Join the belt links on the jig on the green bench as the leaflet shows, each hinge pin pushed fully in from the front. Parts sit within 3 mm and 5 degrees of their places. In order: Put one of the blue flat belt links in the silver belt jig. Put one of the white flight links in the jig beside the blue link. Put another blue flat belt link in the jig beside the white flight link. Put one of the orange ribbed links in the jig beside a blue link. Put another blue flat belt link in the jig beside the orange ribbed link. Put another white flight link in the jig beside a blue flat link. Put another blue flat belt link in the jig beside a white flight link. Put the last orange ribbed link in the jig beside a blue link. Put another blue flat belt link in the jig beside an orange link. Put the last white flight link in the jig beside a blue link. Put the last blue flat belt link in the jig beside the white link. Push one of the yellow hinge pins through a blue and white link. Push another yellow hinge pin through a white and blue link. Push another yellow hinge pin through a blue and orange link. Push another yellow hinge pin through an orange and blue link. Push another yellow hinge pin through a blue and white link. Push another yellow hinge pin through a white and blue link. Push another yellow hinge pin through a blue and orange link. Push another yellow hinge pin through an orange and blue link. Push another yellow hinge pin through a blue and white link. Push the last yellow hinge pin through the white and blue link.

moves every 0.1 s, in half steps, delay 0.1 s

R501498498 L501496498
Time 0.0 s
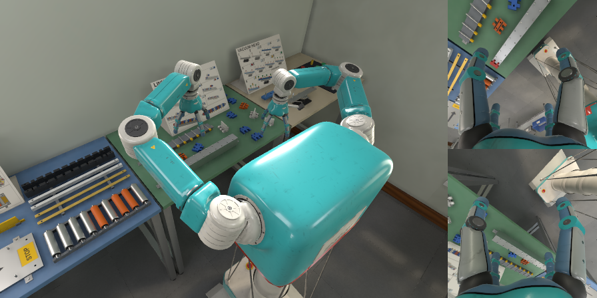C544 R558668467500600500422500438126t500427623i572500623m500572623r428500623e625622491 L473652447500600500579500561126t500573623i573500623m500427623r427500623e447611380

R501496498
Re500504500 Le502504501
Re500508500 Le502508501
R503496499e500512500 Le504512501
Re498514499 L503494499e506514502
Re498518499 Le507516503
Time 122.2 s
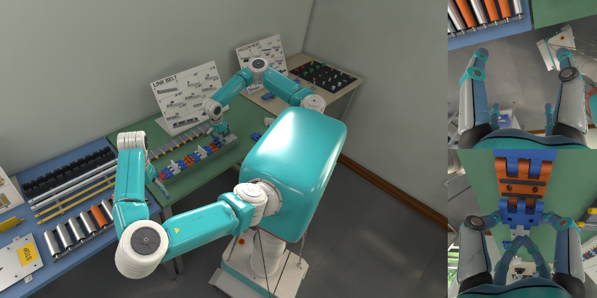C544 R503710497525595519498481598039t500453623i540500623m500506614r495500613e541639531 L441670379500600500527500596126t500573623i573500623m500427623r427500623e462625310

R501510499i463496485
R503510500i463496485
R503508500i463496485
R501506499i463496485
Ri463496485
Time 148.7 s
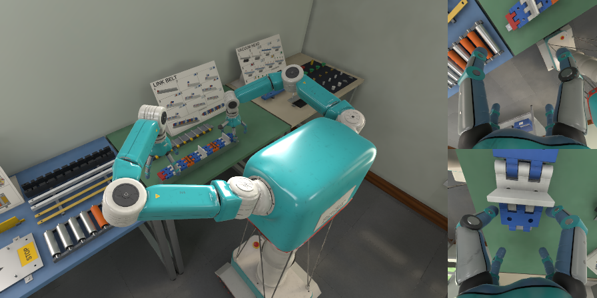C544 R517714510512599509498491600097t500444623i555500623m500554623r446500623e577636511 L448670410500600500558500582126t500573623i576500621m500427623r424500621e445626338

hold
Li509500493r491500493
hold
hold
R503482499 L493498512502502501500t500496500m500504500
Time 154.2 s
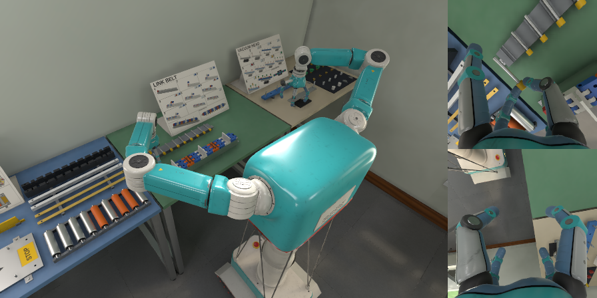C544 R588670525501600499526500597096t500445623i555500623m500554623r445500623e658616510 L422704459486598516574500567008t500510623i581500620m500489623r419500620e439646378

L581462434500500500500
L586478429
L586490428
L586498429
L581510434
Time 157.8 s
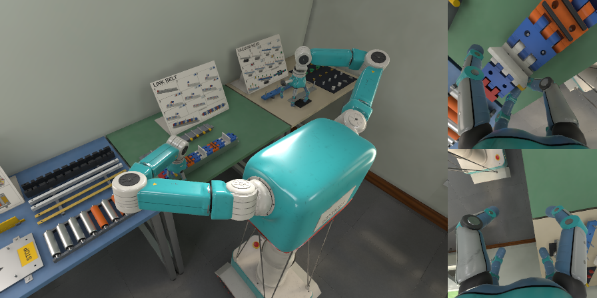C544 R588670524500600500526500597096t500445623i555500623m500554623r445500623e658617510 L451717438486598516574500567010t500511623i580500620m500488623r420500620e437648362

Lt500504500m500496500
Lt500509500i507500496m500492500r493500496
Lt500510500i511500493m500491500r489500493
Lt500509500m500491500
Lt500506500
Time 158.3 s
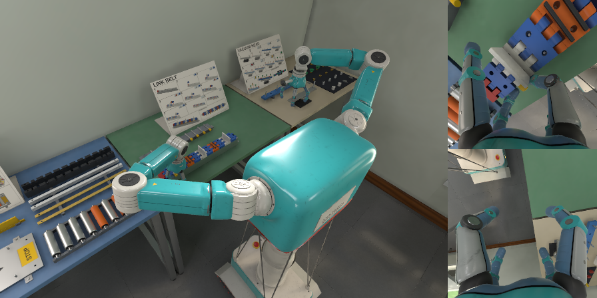C544 R588670524500600500526500597096t500445623i555500623m500554623r445500623e658617510 L451718438485598516574500567024t500519622i585500617m500482623r415500617e437648362

L503496497t500504501i503500497r497500497
L508494492i503500497r497500497
L508486490t500500501i504500497m500501500r496500497
L505474493t500497500i504500497m500503500r496500497
L503456503t500496500i504500496r496500496
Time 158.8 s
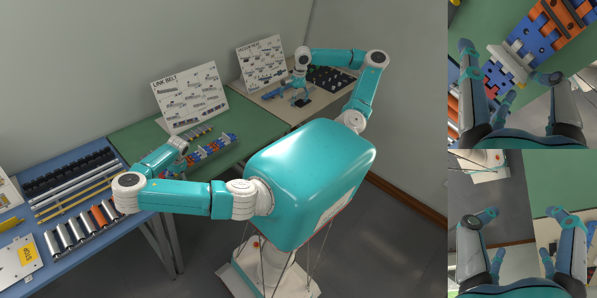C544 R588670525501600500526500597096t500445623i555500623m500554623r445500623e658617510 L452716437485598516574500567035t500525623i589500614m500476623r411500614e437647361

L503436514i503500497m500503500r497500497
L497430533t500498500i503500497r497500497e504470528
L491436559i506500495r494500495e504474547
L480456578498502499500i507500494
L470476589
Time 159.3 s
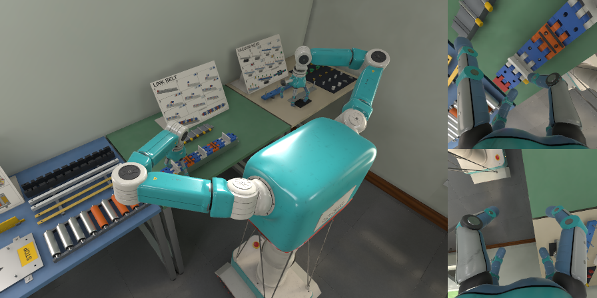C544 R588670524500600500526500597096t500445623i555500623m500554623r445500623e658616510 L451702444485598516574500567028t500520623i592500612m500480623r408500612e438641366

L457494593i502500498r498500498
L448508589
L441520580
L436532571
L435548551
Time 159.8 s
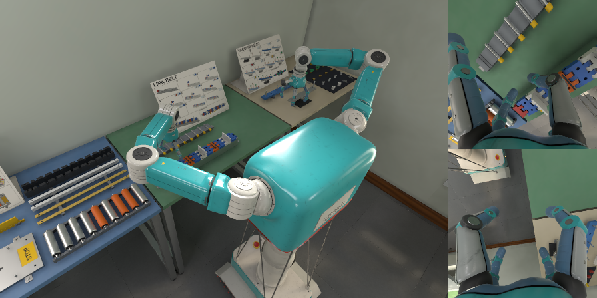C544 R588670525500600500526500597096t500445623i555500623m500554623r445500623e658616510 L439701468486598515574500567027t500520623i596500608m500480623r404500609e442644387

L437562528
L445566503
L457560484
L474542480
L485522485
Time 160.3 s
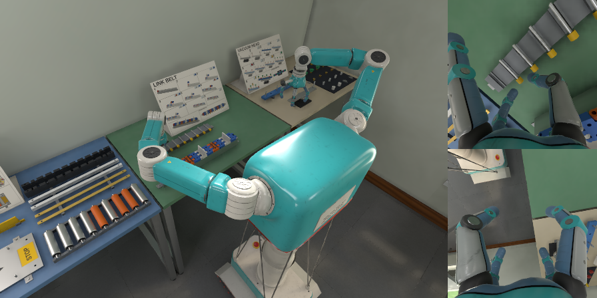C544 R588670525501600500526500597096t500445623i555500623m500554623r445500623e658616510 L424717474486598515574500567027t500520623i596500608m500480623r404500608e445654395

L495508491
hold
L501498498
hold
hold
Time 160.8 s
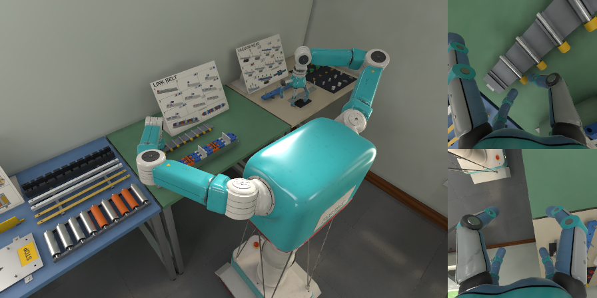C544 R588670525501600500526500597096t500445623i555500623m500554623r445500623e658616510 L422721472486598515574500567027t500520623i596500608m500480623r404500608e445656393

L503502499
L503508499
L502516496500502500500
L502522496t500499500
L501518498t500495500m500504500
L499506502
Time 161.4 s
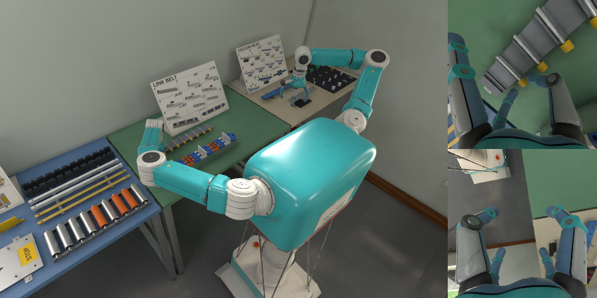C544 R588670525501600500526500597096t500445623i555500623m500554623r445500623e658616510 L422724472486598515575500566027t500520623i596500608m500480623r404500608e445658393

Lt500495500m500504500
Lt500495500m500504500
Lt500495500m500504500
Lt500495500m500505500
Lt500495500m500505500
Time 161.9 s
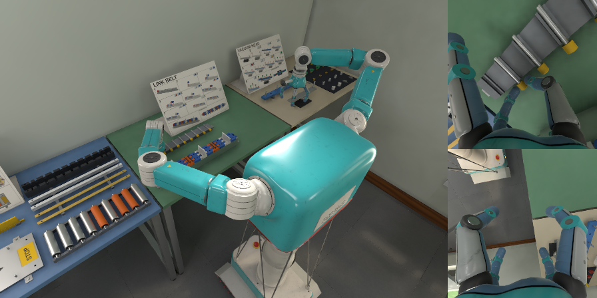C544 R588670525501600500526500597096t500445623i555500623m500554623r445500623e658616510 L422726472486598516575500566014t500512623i596500608m500485623r404500608e445659394

Lt500500499m500505500
Lt500496498m500504498
Lt500491495i496500503m500512493r504500503
Lt500486492i495500504m500518488r505500504
Lt500486492i495500504m500519488r505500504
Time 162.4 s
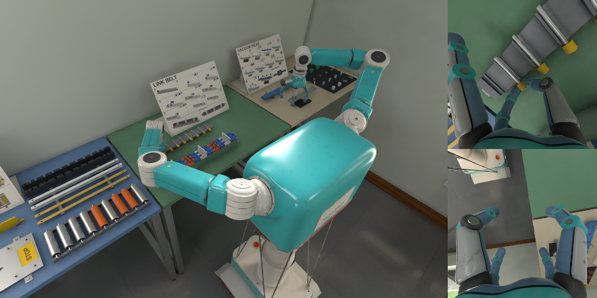C544 R588670525501600500526500597096t500445623i555500623m500554623r445500623e658616510 L422725472486598516575500566009t500510623i596500609m500488623r404500609e445659394

Lt500486492i495500504r505500504
L501486498i495500504r505500504
L501468498i495500504r505500504
L503440499i494500504r506500504
L506414496
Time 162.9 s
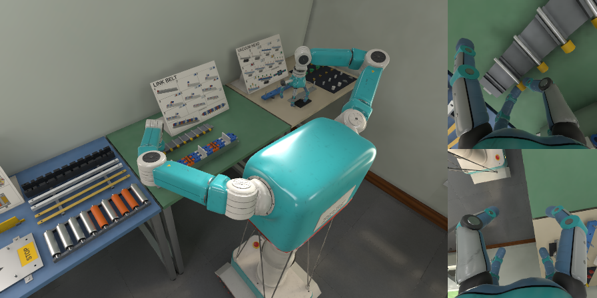C544 R588670525501600500526500597096t500445623i555500623m500554623r445500623e658616510 L422723472486598516575500566007t500510623i588500615m500489623r412500615e445657394

L508400490i494500503r506500503
L514396486i494500503r506500503
L520412482i494500503r506500503
L526440478i495500503r506500503
L541468465i495500502
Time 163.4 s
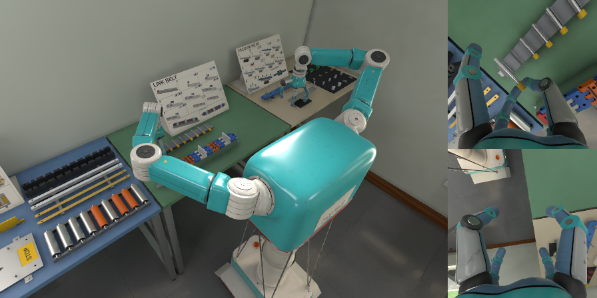C544 R588670525501600500526500597096t500445623i555500623m500554623r445500623e658616510 L425699470486598516575500566007t500510623i580500619m500489623r420500620e443645389

L560486449
L574494436e486478436
L582498428e488480439
L587498426
L586498428
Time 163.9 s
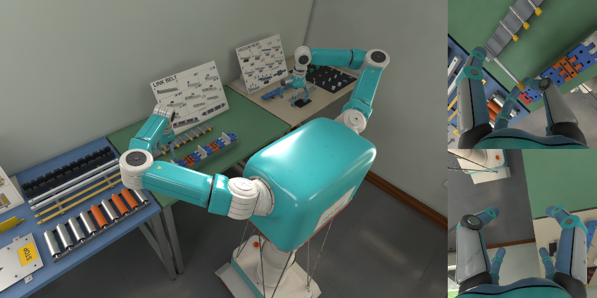C544 R588670525501600499526500597096t500445623i555500623m500554623r445500623e658616510 L441695456485598516575500566007t500510623i575500622m500489623r424500622e439639375

L584498429501498498500
L580498432
L568504440500500500500
L551512454
L536536470
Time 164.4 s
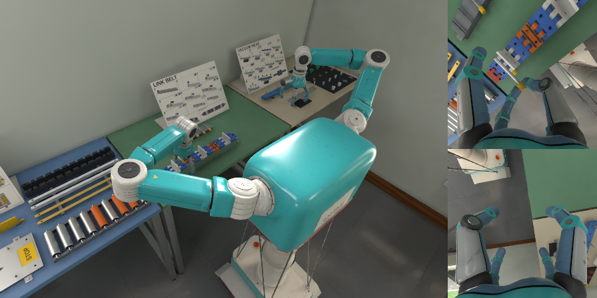C544 R588670524501600500526500597096t500445623i555500623m500554623r445500623e658616510 L462696438485597517574500567007t500510623i575500622m500489623r424500622e438637363

L526566478
L520582484e496538509
L510578491
L506556496
L503532497
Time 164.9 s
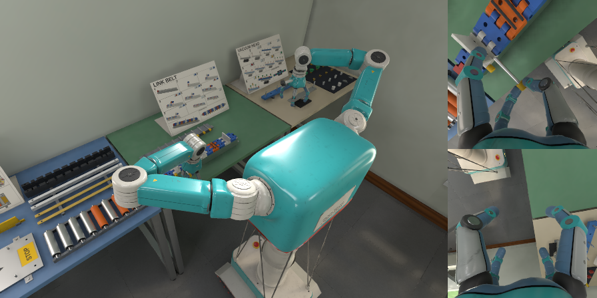C544 R588670525501600500526500597096t500445623i555500623m500554623r445500623e658617510 L468712432485598516575500567007t500510623i575500622m500489622r424500622e438645364

L501512498
hold
hold
L500498500
L498500504502498501500
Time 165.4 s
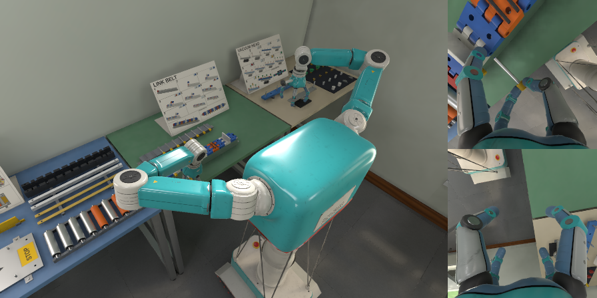C544 R588670525500600500526500597096t500445623i555500623m500554623r445500623e658617510 L469717432485598516575500567007t500510623i575500622m500489623r424500622e437648364

L497502507
L494500510502498501500
L492498510
L495496507
hold
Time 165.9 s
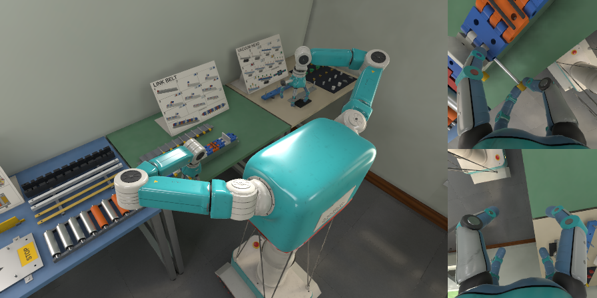C544 R588670524500600500526500597096t500445623i555500623m500554623r445500623e658617510 L467718434485597517574500568007t500509623i575500622m500489622r424500622e437648365

hold
hold
L501496498
L504496495
L506496496
L505494498
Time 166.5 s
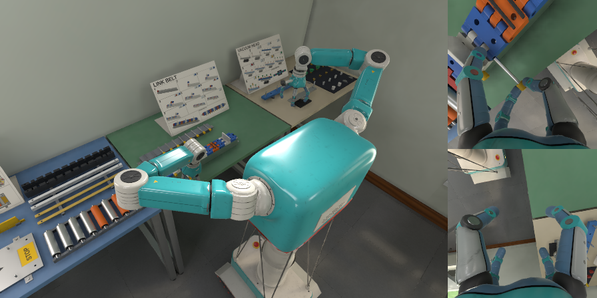C544 R588670525501600500526500597096t500445623i555500623m500554623r445500623e658617510 L468718434485597517574500568007t500510623i575500622m500489623r424500622e437648365

L498494504
L492496508
hold
L499496502
hold
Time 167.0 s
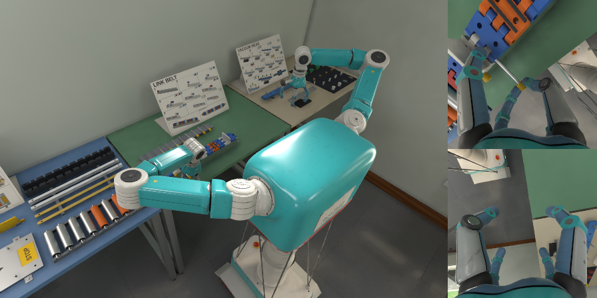C544 R588670525501600500526500597096t500445623i555500623m500554623r445500623e658617510 L467717435485597517574500568007t500510623i575500622m500489623r424500622e437648365

hold
L497498503
L495498507
L496498505
hold
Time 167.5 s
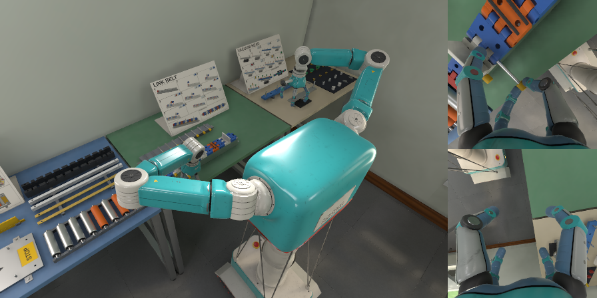C544 R588670525501600500526500597096t500445623i555500623m500554623r445500623e658617510 L466717436485597517574500568007t500510623i575500622m500489623r424500622e437648366

hold
hold
L494498504
L489500511
L484500517
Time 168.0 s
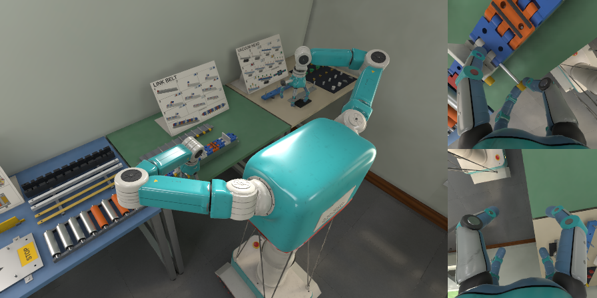C544 R588670525500600500526500597096t500445623i555500623m500554623r445500623e658617510 L465717437485597517574500568007t500510623i575500622m500489623r424500622e438648366

L481500520
L480498522
L481496520
L481496520
L480498522t500490494m500514492
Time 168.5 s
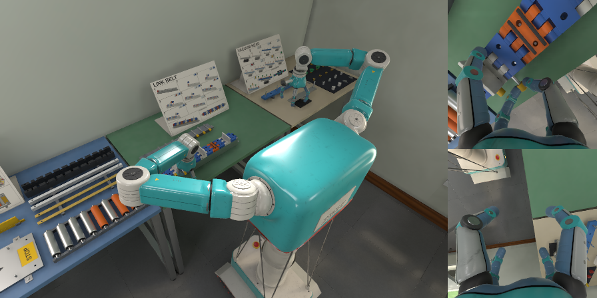C544 R588670524500600500526500597096t500445623i555500623m500554623r445500623e658617510 L460717442485597517574500568007t500510623i575500622m500489622r424500622e438649368

L488500512t500496498m500505497
Lt500501500m500499500
L498498499t500502500m500498500
Lt500503500m500497500
Lt500504500m500496500
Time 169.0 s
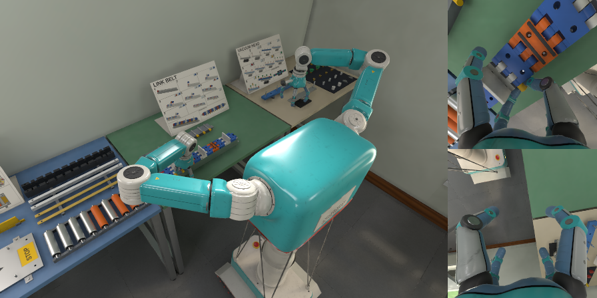C544 R588670524500600500526500597096t500445623i555500623m500554623r445500623e658617510 L458718444485597517574500568011t500511623i575500622m500487623r424500622e438649370

L500498500t500510500i510500495m500491500r490500495
Lt500511500i513500493m500490500r486500492
Lt500511501i516500491m500490501r486500492
Lm500491502r489500492
Lt500505501i508500494m500492502r492500494
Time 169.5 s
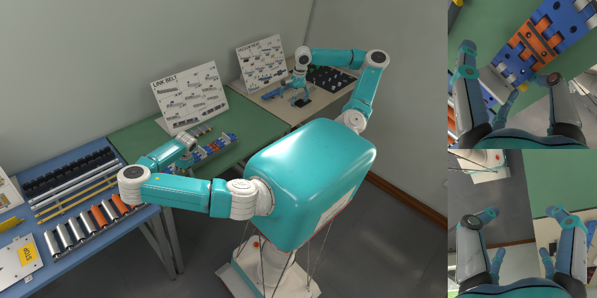C544 R588670525500600500526500597096t500445623i555500623m500554623r445500623e658617510 L458718444485597517574500568027t500521622i589500614m500481621r410500614e438649370

Li505500496m500492502
Lm500493502
Lt500501501r497500497
Lt500500501i501500499m500494503
hold
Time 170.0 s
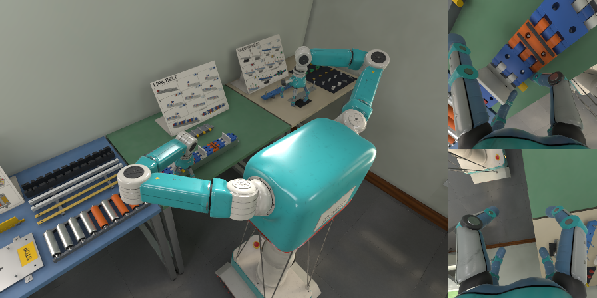C544 R588670524500600500526500597096t500445623i555500623m500554623r445500623e658617510 L458717444485597517574500567032t500523623i596500609m500478622r405500610e438649370

Lt500499501r497500498
hold
Lt500499500i502500498r498500498
L502500494t500498500
L505494489m500496501
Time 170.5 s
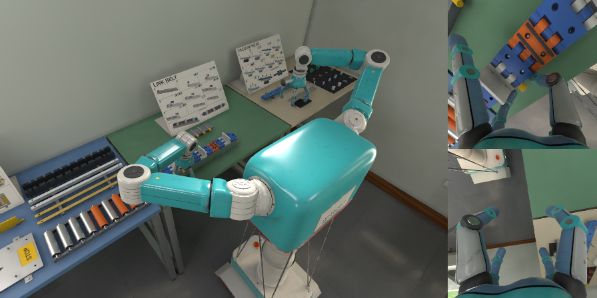C544 R588670524500600500526500597096t500445623i555500623m500554623r445500623e658617510 L459717445485597517574500567032t500522624i595500610m500477624r404500608e438649370

L505482489m500497501
L502464496
L493438506500500500500t500500499m500501500e502464496
L480422516m500504499e504456502
L462426534m500505499
